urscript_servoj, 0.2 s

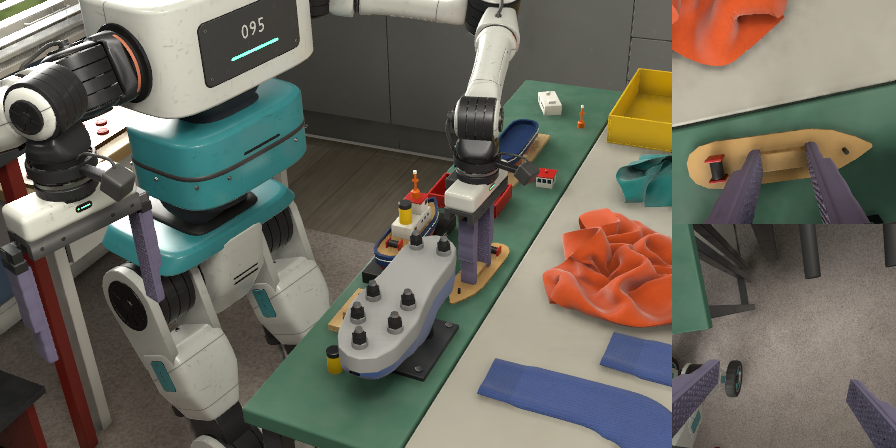R joints 111 89 -88 109 -82 111 -153, 341 -467 1048, 0 0 -100, -10 -100 0, 128. L joints 81 32 -98 97 -99 79 -106, 452 130 818, -1 0 -100, 13 -99 0, 43. Torso joints 362. Base. Camera 1089 -901 1641, -57 64 -52, 77 63 -7
servoj([1.9362, 1.5521, -1.5417, 1.8971, -1.4283, 1.9388, -2.6733]) # right
rq_move(0) # right
servoj([1.4078, 0.5652, -1.7036, 1.7005, -1.7346, 1.3768, -1.8497]) # left
rq_move(170) # left
set_torso([0.362])
set_base([0.000, 0.000, 0.0000])

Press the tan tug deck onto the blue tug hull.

servoj([1.9364, 1.5530, -1.5414, 1.8984, -1.4281, 1.9390, -2.6729]) # right
servoj([1.4447, 0.5897, -1.6821, 1.7371, -1.7017, 1.4147, -1.8470]) # left
rq_move(189) # left
